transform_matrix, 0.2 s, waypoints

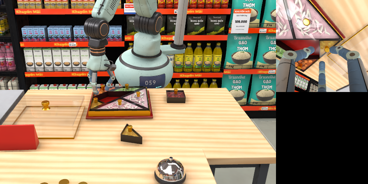R 309 -330 924, -1 0 -100, -2 -100 0, 45, tips 0 -30 147, 26 15 147, -26 15 147. Base. Camera 1453 -523 1414, -87 28 -40, 30 95 0
matrix: 1.000 -0.022 -0.013 0.309 -0.022 -1.000 -0.005 -0.330 -0.013 0.005 -1.000 0.924; gripper: 0.045; thumb: 0.000 -0.030 0.147; index: 0.026 0.015 0.147; middle: -0.026 0.015 0.147
base: 0.000 0.000 0.000

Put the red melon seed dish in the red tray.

matrix: 0.984 -0.178 -0.010 0.305 -0.178 -0.984 -0.003 -0.229 -0.009 0.005 -1.000 0.931; thumb: 0.000 -0.030 0.146; middle: -0.027 0.016 0.147
base: -0.001 0.000 0.000
